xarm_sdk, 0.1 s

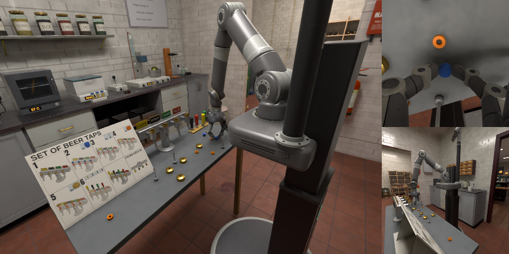R 452 -158 841, 0 0 -100, -36 -93 0, 18, tips 0 -22 175, 30 113 167, 0 19 177, -30 111 168. Base. Camera -190 668 1392, 66 -62 -42, -70 -71 -6
arm.set_servo_cartesian([452.3, -158.5, 840.6, -179.9, -0.1, -21.2])
arm.set_gripper_position(99)
arm.move_thumb(0.0, -22.1, 175.3)
arm.move_index(30.3, 112.9, 166.8)
arm.move_middle(0.0, 18.9, 177.3)
arm.move_ring(-30.3, 111.5, 167.8)
base.move(0.0, 0.0, 0.0)

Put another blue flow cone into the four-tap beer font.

arm.set_servo_cartesian([463.7, -140.2, 877.0, -180.1, -0.1, -21.7])
arm.set_gripper_position(15)
arm.move_thumb(0.0, -17.1, 173.8)
arm.move_index(30.3, 109.7, 169.6)
arm.move_middle(0.0, 12.3, 175.2)
arm.move_ring(-30.3, 109.6, 169.2)
